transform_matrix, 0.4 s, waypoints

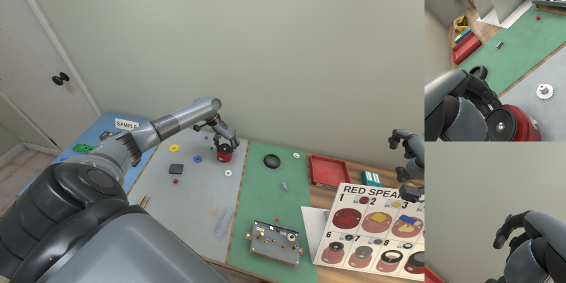R 591 -180 1164, 49 0 -87, 82 34 46, 26, tips 17 17 108, 27 75 109, 6 44 74, -13 40 67. L 577 298 896, -1 -1 -100, -29 96 -1, 47, tips 17 -14 124, 26 -78 125, 6 -78 124, -14 -43 56. Base. Camera 114 45 1516, 55 38 -74, 57 -82 0
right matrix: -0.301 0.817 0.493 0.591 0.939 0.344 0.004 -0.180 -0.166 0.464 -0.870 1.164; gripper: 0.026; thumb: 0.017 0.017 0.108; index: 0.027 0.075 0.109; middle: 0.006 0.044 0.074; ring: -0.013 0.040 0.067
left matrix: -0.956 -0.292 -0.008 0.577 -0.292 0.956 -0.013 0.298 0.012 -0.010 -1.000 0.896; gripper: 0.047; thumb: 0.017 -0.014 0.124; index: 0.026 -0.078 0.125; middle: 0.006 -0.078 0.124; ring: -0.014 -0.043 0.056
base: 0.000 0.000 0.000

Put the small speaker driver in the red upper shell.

right matrix: -0.301 0.817 0.492 0.591 0.939 0.344 0.004 -0.180 -0.166 0.463 -0.870 1.164; index: 0.026 0.075 0.109; middle: 0.006 0.044 0.075; ring: -0.013 0.040 0.066
left matrix: -0.956 -0.293 -0.013 0.576 -0.293 0.956 -0.009 0.299 0.015 -0.004 -1.000 0.893; gripper: 0.053; thumb: 0.016 -0.011 0.123; index: 0.026 -0.082 0.124; middle: 0.006 -0.082 0.124; ring: -0.013 -0.043 0.056
